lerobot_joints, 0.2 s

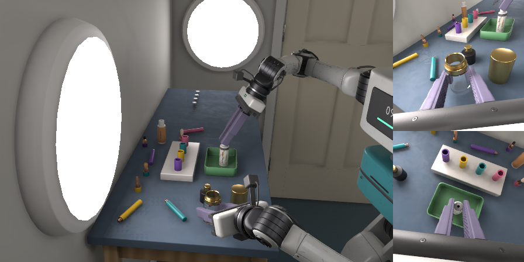R joints 90 73 -80 127 -108 80 55, 477 -298 94, 50 0 -87, 1 -100 0, 19. L joints 40 26 -41 92 -99 51 -38, 563 -26 26, 32 -85 -42, -93 -36 0, 43. Torso joints 228. Base. Camera 703 761 590, -12 -91 -40, -99 12 2
{"right_j1.pos": 90.2, "right_j2.pos": 72.5, "right_j3.pos": -80.4, "right_j4.pos": 127.2, "right_j5.pos": -108.4, "right_j6.pos": 80.2, "right_j7.pos": 54.7, "right_grip.pos": 15, "left_j1.pos": 40.0, "left_j2.pos": 26.1, "left_j3.pos": -41.2, "left_j4.pos": 91.8, "left_j5.pos": -99.3, "left_j6.pos": 50.7, "left_j7.pos": -38.3, "left_grip.pos": 34, "t1.pos": 227.6, "forward.pos": 0.0, "left.pos": 0.0, "turn_left.pos": 0.0}

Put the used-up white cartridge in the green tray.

{"right_j1.pos": 90.2, "right_j2.pos": 72.6, "right_j3.pos": -80.4, "right_j4.pos": 127.2, "right_j5.pos": -108.4, "right_j6.pos": 80.1, "right_j7.pos": 54.7, "right_grip.pos": 33, "left_j1.pos": 40.0, "left_j2.pos": 26.1, "left_j3.pos": -41.2, "left_j4.pos": 91.8, "left_j5.pos": -99.3, "left_j6.pos": 50.7, "left_j7.pos": -38.3, "left_grip.pos": 26, "t1.pos": 227.6, "forward.pos": -0.1, "left.pos": -0.1, "turn_left.pos": 0.0}
